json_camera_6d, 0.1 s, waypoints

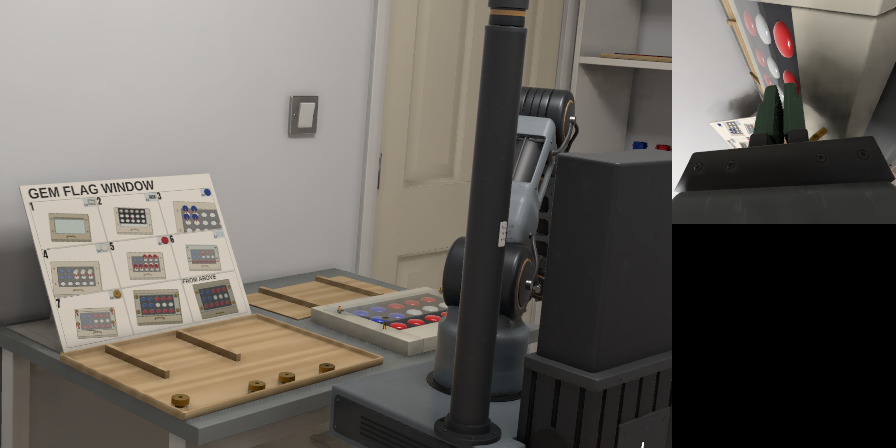R 267 157 2016, -64 32 70, 28 94 -19, 5. Base. Camera 561, 7 -98 -18
{"arm": {"position": [0.267, 0.157, 2.016], "rotation": [0.722, -0.076, 0.688, 0.276, 0.943, -0.185], "gripper": 0.005}, "base": [0.000, 0.000, 0.000]}

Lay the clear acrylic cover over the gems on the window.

{"arm": {"position": [0.267, 0.156, 2.016], "rotation": [0.721, -0.067, 0.690, 0.275, 0.941, -0.196], "gripper": 0.000}, "base": [0.000, 0.000, 0.000]}
